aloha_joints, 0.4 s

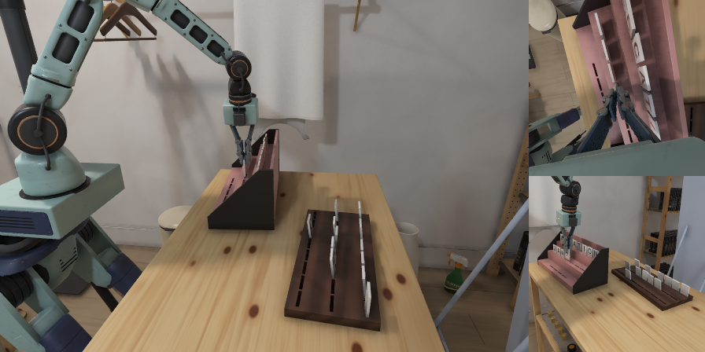R joints -39 27 -8 104 18 46 -74, 427 311 139, -2 18 -98, 100 8 0, 4. Torso joints 334. Base. Camera 647 -647 482, -15 91 -38, 99 15 -3
[-0.682, 0.465, -0.135, 1.815, 0.308, 0.808, -1.296, 0.03, 0.334, 0.000, 0.000, 0.000]

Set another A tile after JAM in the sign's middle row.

[-0.687, 0.484, -0.131, 1.832, 0.304, 0.767, -1.293, 0.00, 0.334, 0.000, 0.000, 0.000]
